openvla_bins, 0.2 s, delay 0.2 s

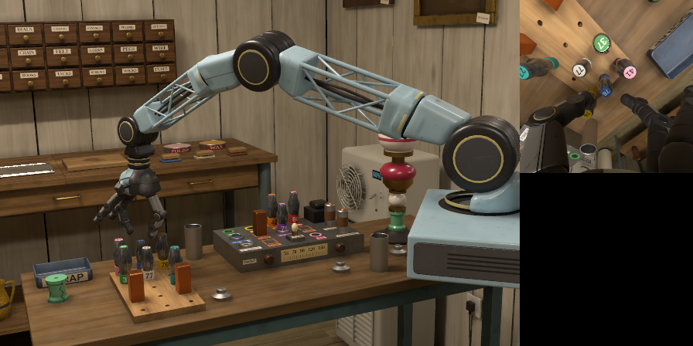R -328 154 1826, -2 97 24, -89 -13 44, 50, tips 0 -37 176, 30 125 157, 0 36 178, -30 122 159. Base. Camera 669, -3 -98 -21

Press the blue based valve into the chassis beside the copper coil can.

127 139 130 128 128 128 66 128 129 128 128 128 128 128 126 128 128 128 128 128 128 128
